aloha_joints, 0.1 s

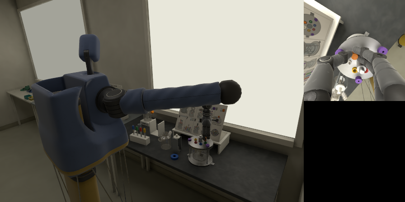R joints 103 56 -115 109 -74 1 -71, 705 -395 192, 1 0 -100, -84 -54 -1, 5, tips 0 -17 177, 15 3 175, -15 19 178. Torso joints 806. Base. Camera -448 -1109 954, 63 71 -33, 73 -68 -6
[1.795, 0.978, -2.014, 1.897, -1.284, 0.026, -1.245, 0.03, 0.000, -0.017, 0.177, 0.015, 0.003, 0.175, -0.015, 0.019, 0.178, 0.806, 0.000, 0.000, 0.000]

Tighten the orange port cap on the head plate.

[1.798, 0.977, -2.017, 1.900, -1.291, 0.027, -1.272, 0.04, 0.000, -0.018, 0.177, 0.015, 0.006, 0.175, -0.015, 0.020, 0.178, 0.806, 0.000, 0.000, 0.000]
